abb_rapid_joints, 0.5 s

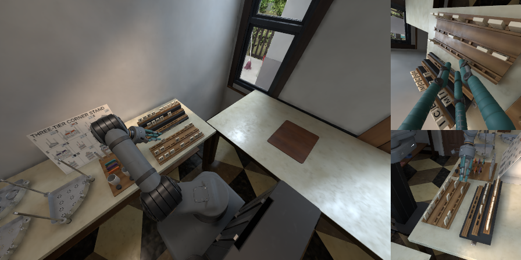R joints -56 51 61 82 -76 68 -31, 588 -48 107, 1 -72 -70, -85 36 -39, 27. Torso joints 774. Base. Camera -1 118 824, 49 -42 -76, -65 -76 0
MoveAbsJ [-55.5,50.9,61.4,81.9,-76.4,68.1,-30.5], vmax, fine, tool0;
g_MoveTo 26.6;
Set_torso [774.2];
Set_base [0.0,0.0,0.0];

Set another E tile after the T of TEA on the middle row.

MoveAbsJ [-62.4,49.1,62.9,86.8,-72.9,69.8,-23.5], vmax, fine, tool0;
Set_base [0.1,0.1,0.0];
